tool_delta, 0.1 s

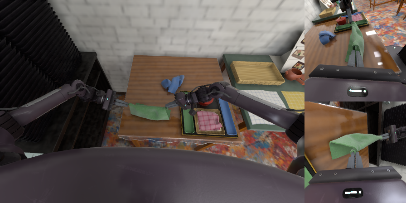R 93 627 329, -77 64 3, -63 -77 9, 2. L -156 628 340, 89 44 -5, -18 26 -95, 2. Base. Head 3 60. Camera 1433, 0 87 50, 100 0 0

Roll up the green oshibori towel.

R513490510503499498501 L493517504500499493501 B500500500
